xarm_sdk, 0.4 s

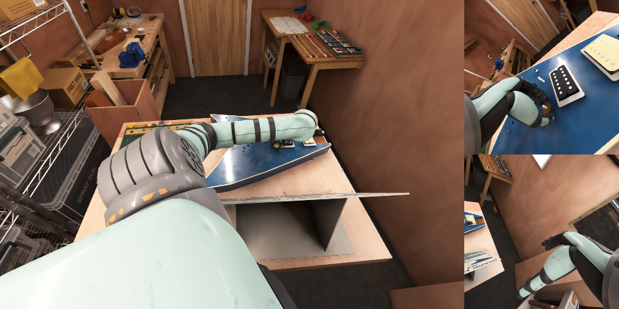R 341 37 573, 0 0 -100, 100 0 0, 81, tips 13 -10 103, 18 89 104, 3 90 105. L 440 440 59, 0 0 -100, -12 -99 0, 25, tips 13 -20 104, 20 -58 105, 5 -58 105. Base. Head 60 49. Camera 33 70 605, 32 57 -75, 87 -50 0
right.set_servo_cartesian([341.4, 37.3, 573.3, -179.9, 0.0, 90.1])
right.set_gripper_position(850)
right.move_thumb(12.6, -10.3, 103.3)
right.move_index(17.8, 89.0, 104.3)
right.move_middle(3.4, 89.6, 105.3)
left.set_servo_cartesian([440.3, 440.2, 59.0, 179.7, 0.3, -6.9])
left.set_gripper_position(268)
left.move_thumb(12.6, -20.3, 104.2)
left.move_index(20.2, -58.3, 105.3)
left.move_middle(5.5, -58.3, 105.1)
base.move(0.0, 0.0, 0.0)
head.move(60.3, 48.7)

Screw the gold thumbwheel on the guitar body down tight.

right.set_servo_cartesian([341.1, 37.6, 573.4, -179.9, 0.0, 90.1])
left.set_servo_cartesian([440.4, 440.6, 57.8, 179.6, 0.2, -7.4])
left.set_gripper_position(206)
left.move_thumb(12.6, -24.3, 104.2)
left.move_index(20.2, -52.8, 105.3)
left.move_middle(5.5, -53.2, 105.1)
head.move(60.1, 48.6)
